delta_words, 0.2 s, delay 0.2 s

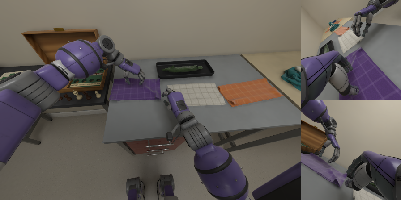R 73 399 288, -26 71 66, -13 -70 70, 16, tips 15 32 125, 24 63 126, 6 62 125, -10 40 66. L -89 410 409, 0 100 0, -100 0 -1, 50, tips 15 -14 124, 21 -79 125, 4 -80 125, -13 -80 122. Base. Head -5 55. Camera 1260, 0 82 57, 100 0 0

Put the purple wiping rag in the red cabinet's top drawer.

R right 0 close 1t500500500i500500500m500500500r500500500 L right 1 down 9 tipaway 0 open 1t500500500m500500500r500500500 B500500500
